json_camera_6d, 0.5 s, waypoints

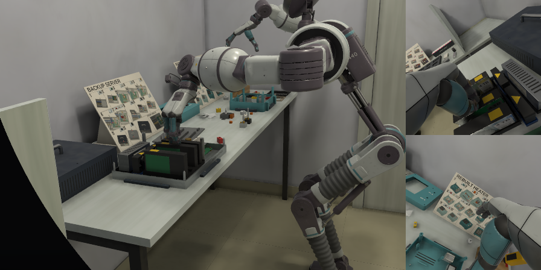R 222 -480 2357, 4 96 29, -92 -8 38, 119, tips 21 -28 143, 30 144 145, 6 145 145. L -96 13 1418, 2 96 29, 39 -28 88, 0, tips 21 -51 153, 30 -65 155, 6 -63 153. Base. Camera 1325, -4 -96 -29
{"right": {"position": [0.222, -0.480, 2.357], "rotation": [-0.390, 0.278, -0.878, -0.920, -0.079, 0.384], "gripper": 0.119, "thumb": [0.021, -0.028, 0.143], "index": [0.030, 0.144, 0.145], "middle": [0.006, 0.145, 0.145]}, "left": {"position": [-0.096, 0.013, 1.418], "rotation": [-0.922, -0.098, 0.375, 0.387, -0.276, 0.880], "gripper": 0.000, "thumb": [0.021, -0.051, 0.153], "index": [0.030, -0.065, 0.155], "middle": [0.006, -0.063, 0.153]}, "base": [0.000, 0.000, 0.000]}

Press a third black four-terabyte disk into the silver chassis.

{"right": {"position": [0.219, -0.480, 2.355], "rotation": [-0.390, 0.281, -0.877, -0.920, -0.078, 0.384], "gripper": 0.119, "thumb": [0.022, -0.028, 0.143], "index": [0.030, 0.144, 0.145], "middle": [0.006, 0.144, 0.146]}, "left": {"position": [-0.095, 0.014, 1.417], "rotation": [-0.920, -0.080, 0.383, 0.390, -0.283, 0.876], "gripper": 0.000, "thumb": [0.023, -0.065, 0.148], "index": [0.029, -0.055, 0.151], "middle": [0.006, -0.062, 0.152]}, "base": [0.000, 0.000, 0.000]}
